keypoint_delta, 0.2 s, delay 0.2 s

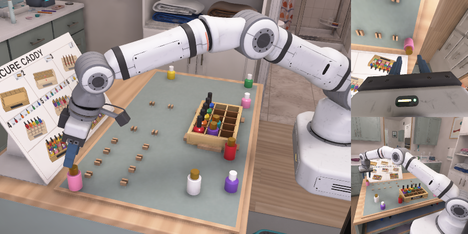R -224 495 662, -31 95 0, -1 -1 -100, 41. Base. Camera 601, 2 50 87, 100 -4 0

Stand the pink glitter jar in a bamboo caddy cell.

R501515500499499500500500500 B500500500
